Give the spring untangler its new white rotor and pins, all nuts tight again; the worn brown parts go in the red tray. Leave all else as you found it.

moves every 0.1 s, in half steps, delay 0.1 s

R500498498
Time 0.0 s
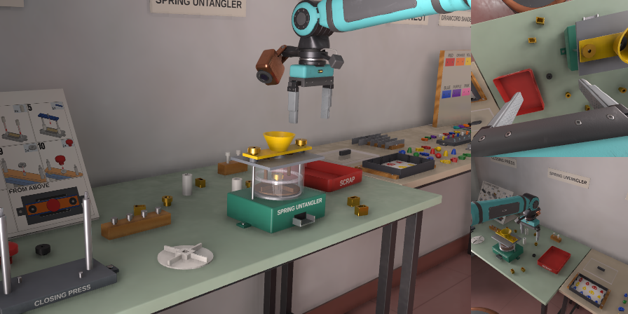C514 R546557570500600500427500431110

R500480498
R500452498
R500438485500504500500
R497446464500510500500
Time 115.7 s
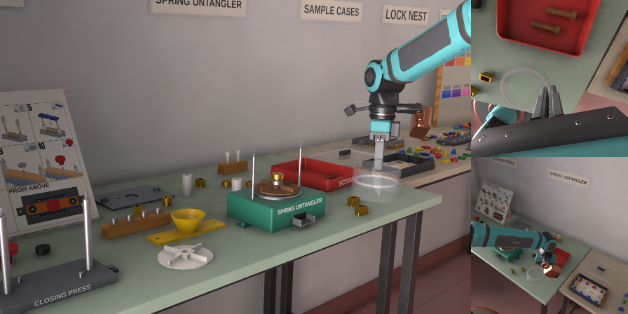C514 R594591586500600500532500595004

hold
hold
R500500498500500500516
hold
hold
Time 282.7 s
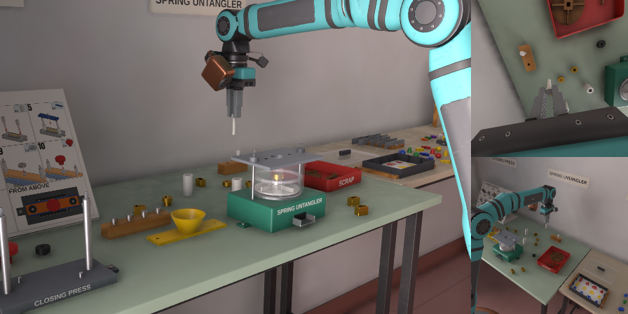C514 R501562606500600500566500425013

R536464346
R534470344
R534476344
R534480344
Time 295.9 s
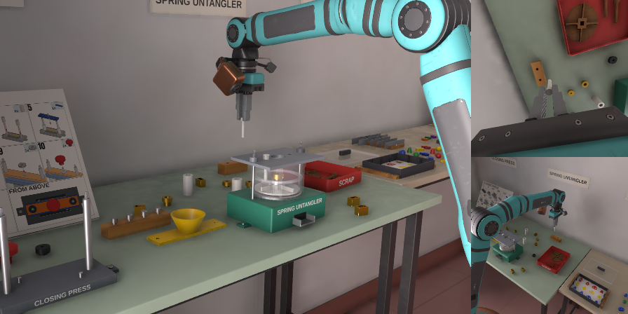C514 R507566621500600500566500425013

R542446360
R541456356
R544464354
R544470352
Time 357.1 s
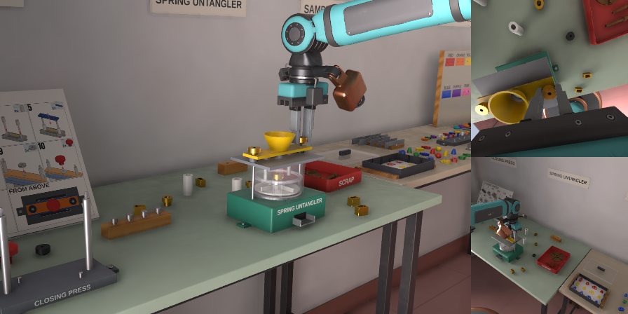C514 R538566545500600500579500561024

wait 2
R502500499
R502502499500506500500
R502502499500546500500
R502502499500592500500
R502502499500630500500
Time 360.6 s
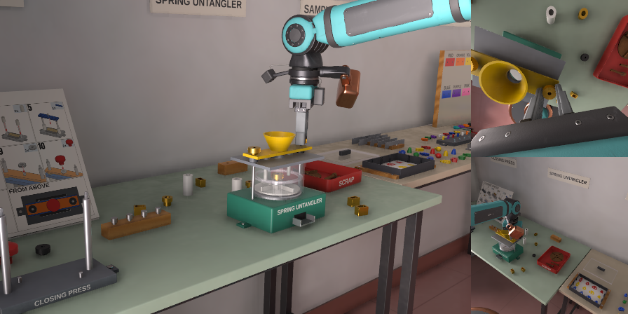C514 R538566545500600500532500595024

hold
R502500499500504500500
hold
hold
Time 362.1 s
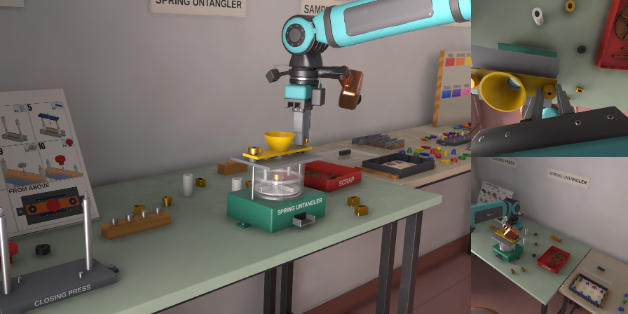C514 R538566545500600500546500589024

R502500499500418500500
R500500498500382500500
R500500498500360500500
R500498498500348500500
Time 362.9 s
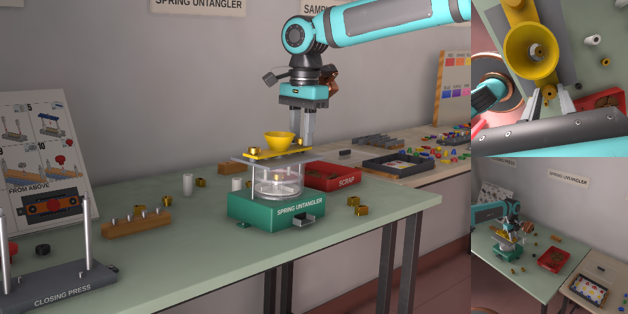C514 R538566545500600500433500574031

R500498498502340500500
R500498498500340500500
R502498499500338500500
R502498499500338500500
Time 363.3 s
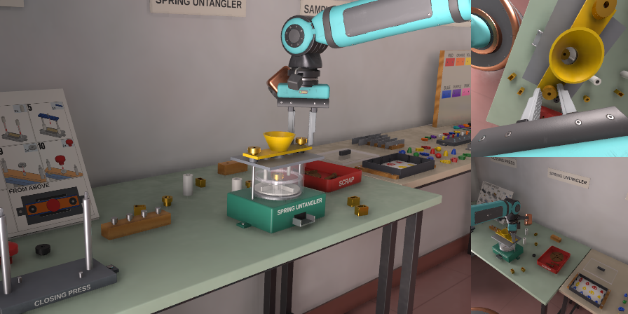C514 R538566545500600500400500501031

R502498499500338502500
R502498499500340502500
R502498499500340502500
R502498499500340500500
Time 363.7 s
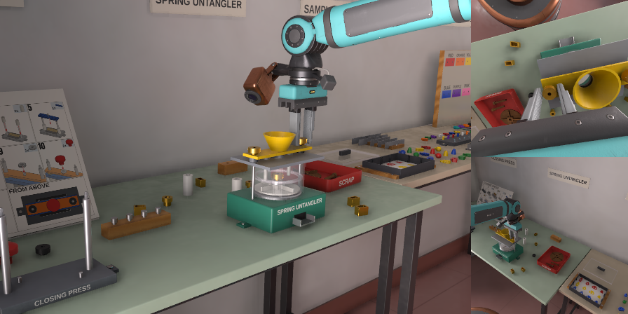C514 R538567545500600500433500426031

R500496498500340500500
R500496500500340500500
R500498500500340500500
R502498500500338500500
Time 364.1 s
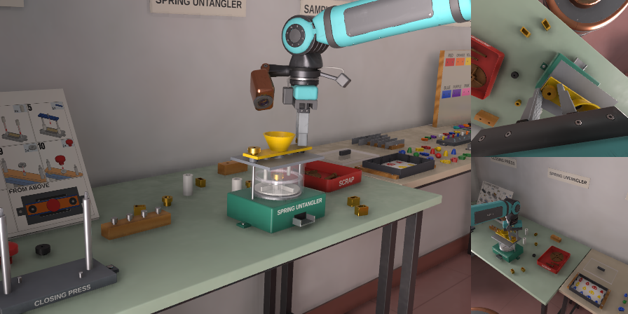C514 R538566545500600500509500400031

R502498499500338500500
R502498499500338500500
R500498498500340500500
R500498498500340498500
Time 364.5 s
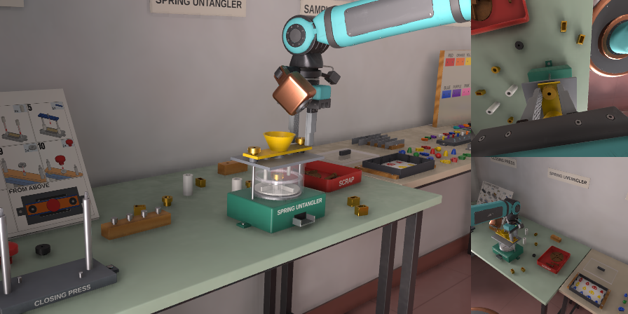C514 R538566545499600500573501432031

R500498498500340498500
R502498499500340498500
R502498500500340500500
R502498500500372500500
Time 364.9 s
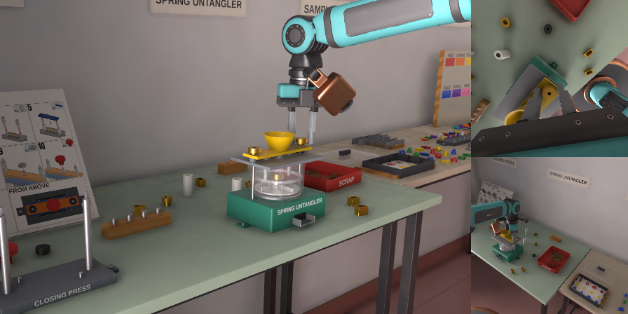C514 R538566545500600500600500508031

R500498500500418500487
R500498498500494500500
R500498498500564500500
R502498499500616500500
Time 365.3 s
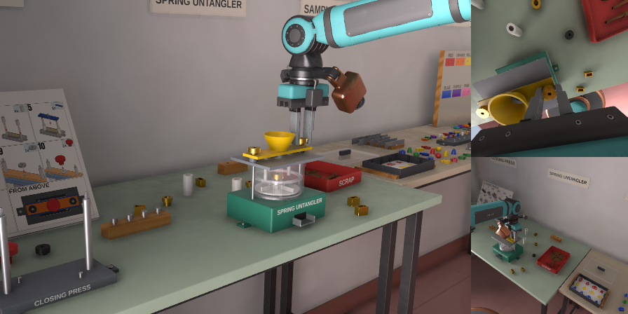C514 R538566545500600500584500555024

R502498499500644500500
R502498499500656500493
R502498499500660500500
R502498499500660500500
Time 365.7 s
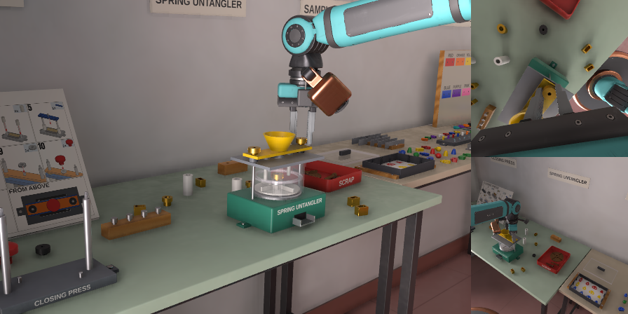C514 R538566545500600500599500487024

R500498498500660500500
R500498498500660500500
R500498498500660500500
R500498498500660500500
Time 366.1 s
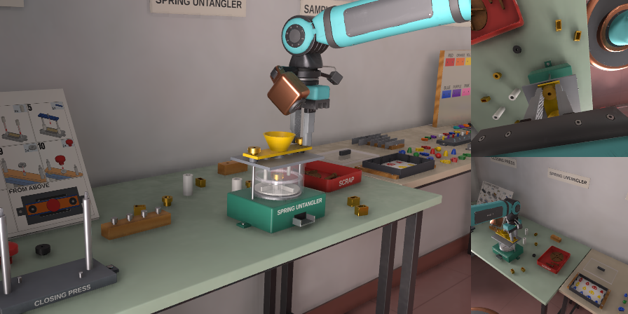C514 R538566545500600500557500418024

R500498498500662502500
R500498498500662502500
R500498498500662502500
R500498498500660502500
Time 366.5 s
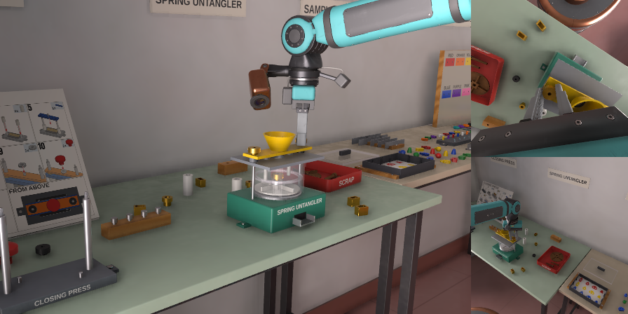C514 R538567545500600500477500403024

R500498498500660500500
R500498498500660500500
R500498498500660500500
R500498498500662500500
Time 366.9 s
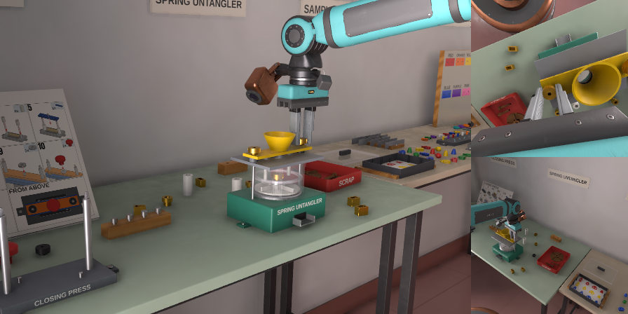C514 R538567545500600500413500451024

R502498499500662500500
R502498499500662500500
R502498499500660500500
R502498499500660500500
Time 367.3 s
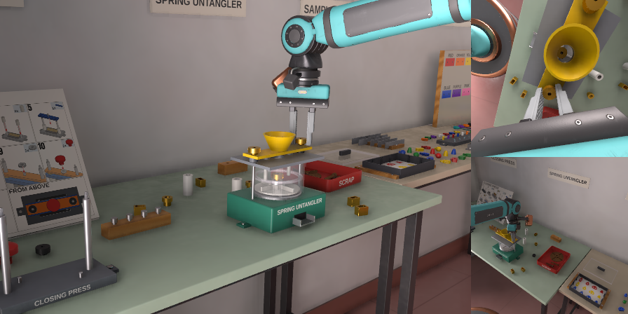C514 R538567545500600500402500522024

R502498499500660500500
R502498499500660500500
R502498499500662500500
R502496499500662500500
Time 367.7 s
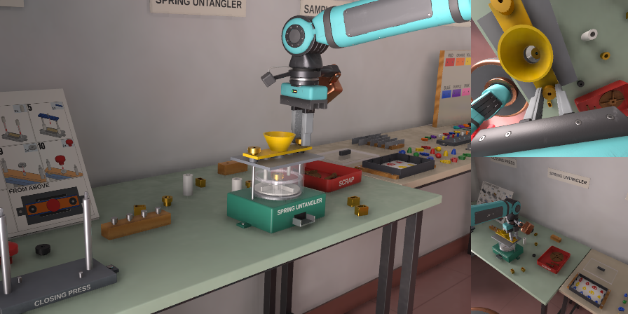C514 R538567545500600500459500591024

R502496499500660500500
R502496499500628500500
R502496499500582500500
hold
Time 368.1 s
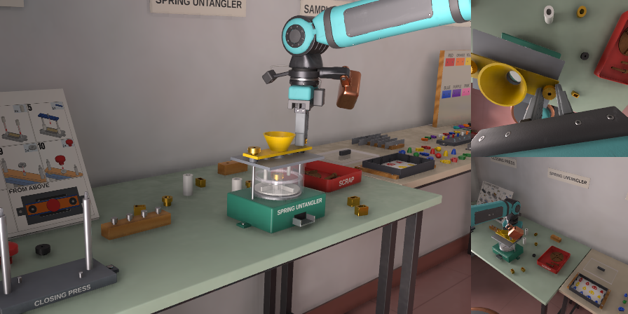C514 R538567545500600500535500594024

hold
hold
hold
R502496499500454500510
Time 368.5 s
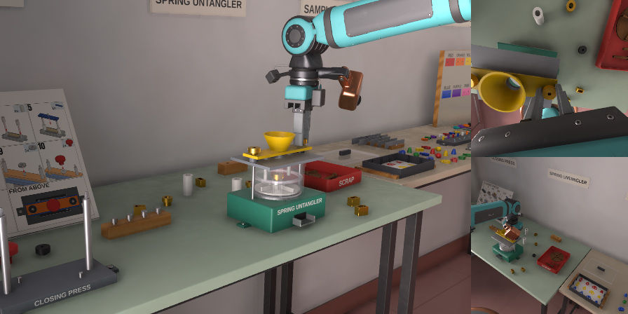C514 R538567545500600500545500589024

R502496499500408500507
R502498499500366500500
R500498500500348500500
R500498500500342500500
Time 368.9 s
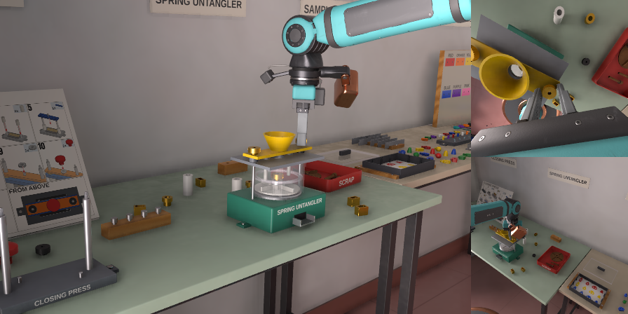C514 R538566545500600500513500599031

R500498498502340500500
R502498499502340500500
R502498499502340500500
R502498499502338500500
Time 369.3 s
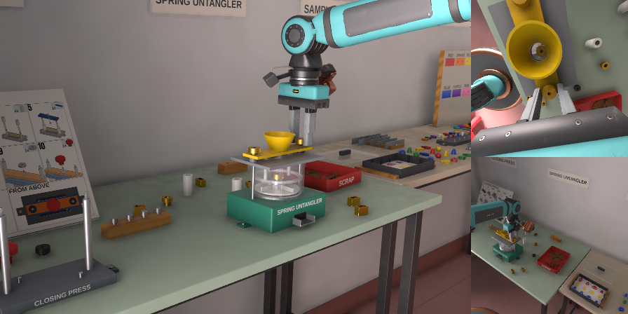C514 R538566545500600500436500577031

R500498498500338500500
R500498498500338500500
R500498498500340500500
R502498499500340502500
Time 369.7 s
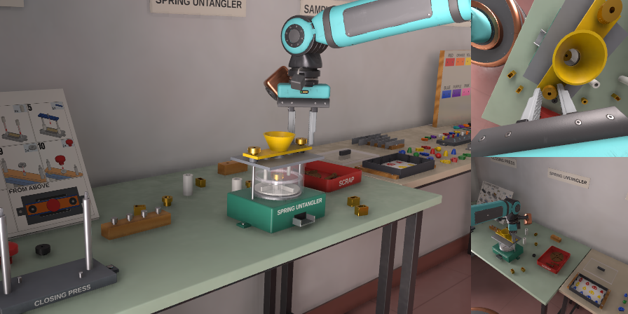C514 R538566545500600500400500494031

R502498499500340502500
R502498499500340502500
R502498500500340500500
R502498500500340500500
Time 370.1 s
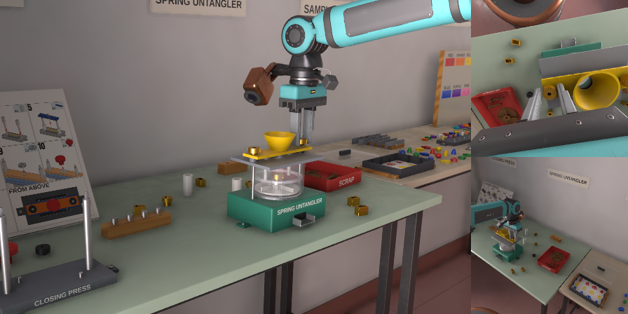C514 R538566545500600500437500422031

R500498500500338500500
R500498498500338500500
R500498498500338500500
R502498499500340500500
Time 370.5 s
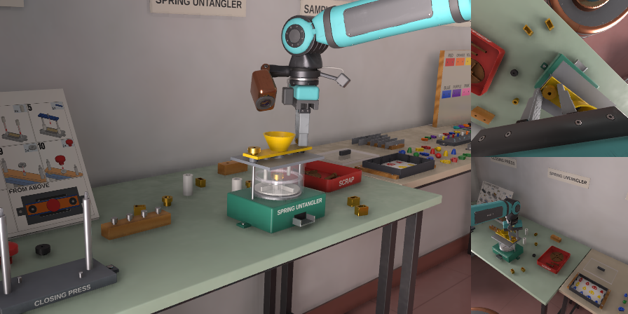C514 R538567545500600500515500401031

R502498499500340500500
R502498500500340500500
R500498500500340500500
R500498500500340500500
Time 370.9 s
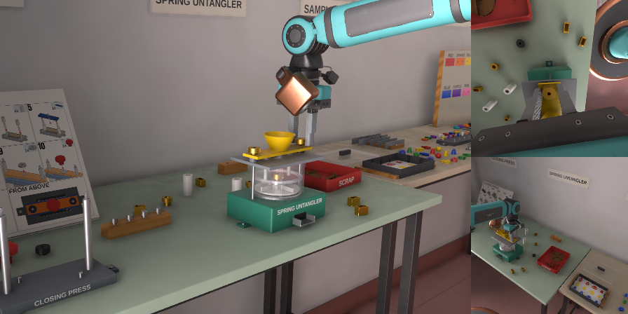C514 R538567545499600500583501445031

R500498498500340498500
R502498499500338498500
R502498499500346498500
R502498499500386500500
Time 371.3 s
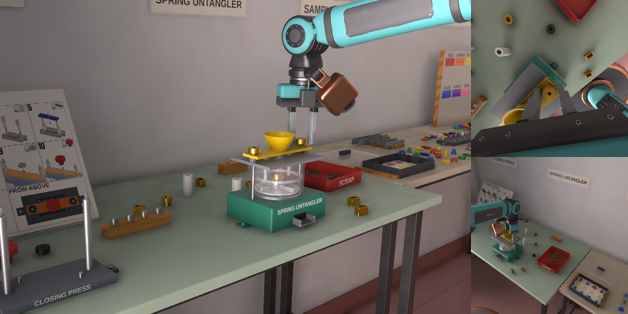C514 R538567545500600500597500525031

R502500499500438500487
R500500498500516500500
R500498498500580500500
R500498498500628500500
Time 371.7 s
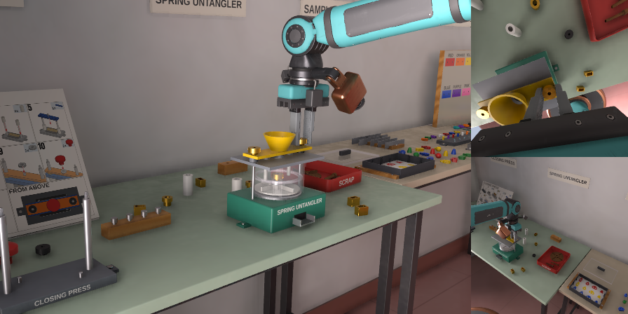C514 R538567545500600500585500552024

R502498499500650500500
R502498499500658500493
R502498499500660500500
R502498499500660500500
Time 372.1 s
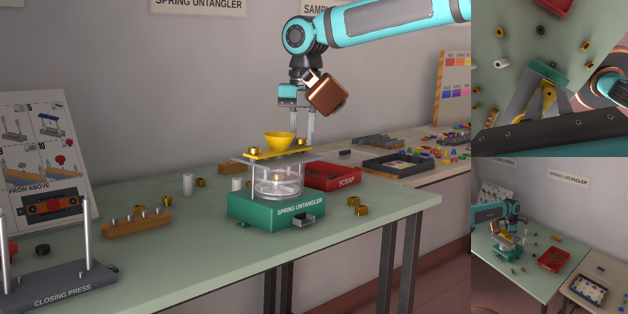C514 R538567545500600500598500480024

R502498499500660500500
R502498499498660500500
R502498499498660500500
R502498499500660500500
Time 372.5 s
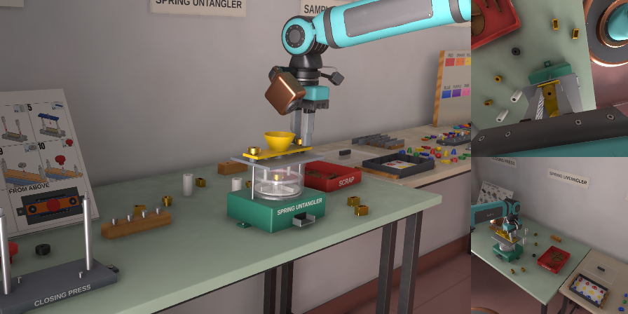C514 R538567545500600500552500414024

R502498499500660500500
R502498499500662500500
R502498499500662500500
R502498499500662500500
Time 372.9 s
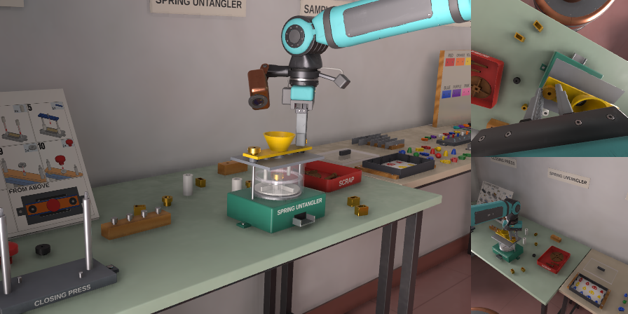C514 R538567545500600500471500404024

R502498499500660500500
R502498499500660500500
R502498499500660500500
R502498499500660500500
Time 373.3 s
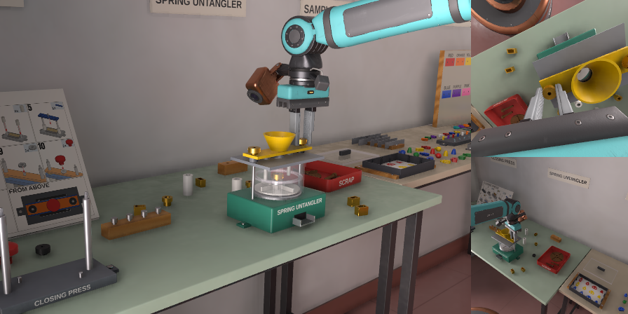C514 R538567545500600500415500448024

R502498499500662500500
R502498499500662500500
R500498498500662500500
R500498498500660500500
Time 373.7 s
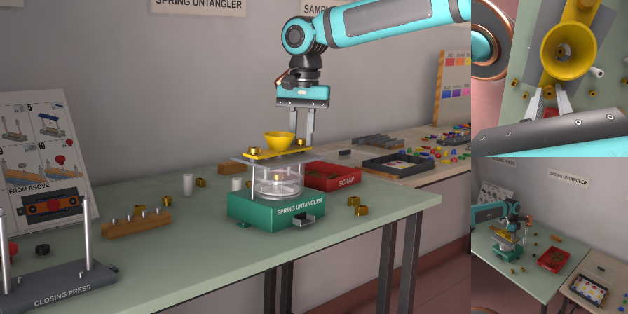C514 R538567545500600500407500538024

R500498498500660500500
R500498498500660500500
R500498498500660500500
R500498498500662500500
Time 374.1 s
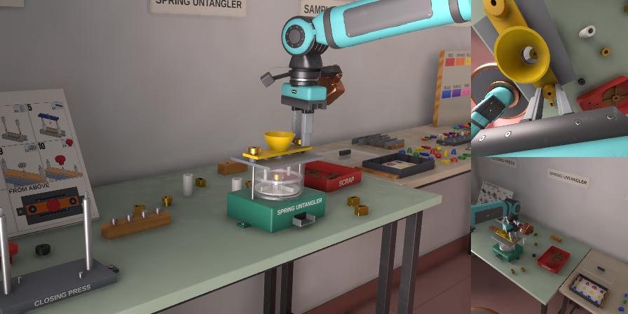C514 R538567545500600500465500594024

R500498498500654500500
R500498498500616500500
hold
hold
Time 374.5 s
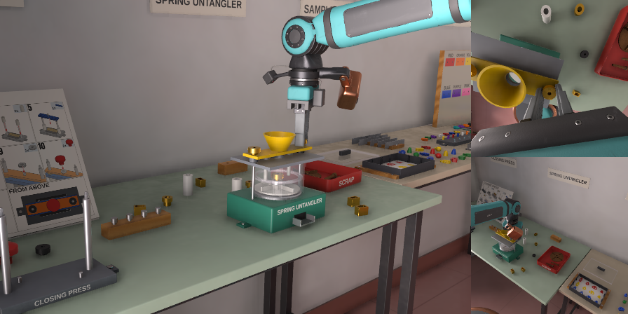C514 R538567545500600500538500593024

hold
hold
hold
R500496498500454500510
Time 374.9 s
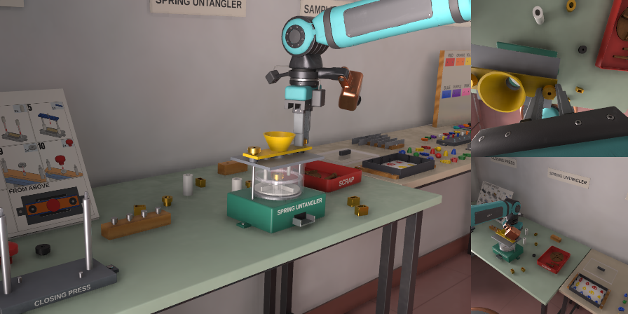C514 R538567545500600500545500589024

R500496498500408500507
R500496498500366500500
R502498499500348500500
R502498499500342500500
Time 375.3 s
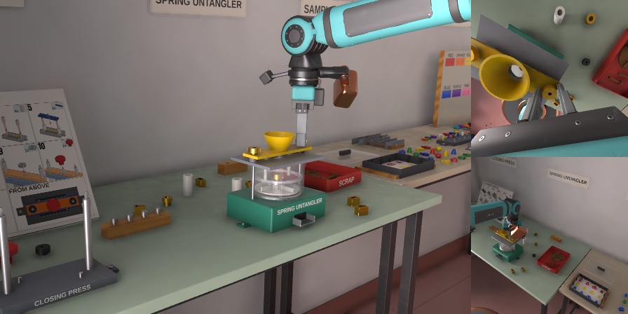C514 R538567545500600500503500600031

R502498500502340500500
R502498500502340500500
R502498499501340502500
R502498499500340500500
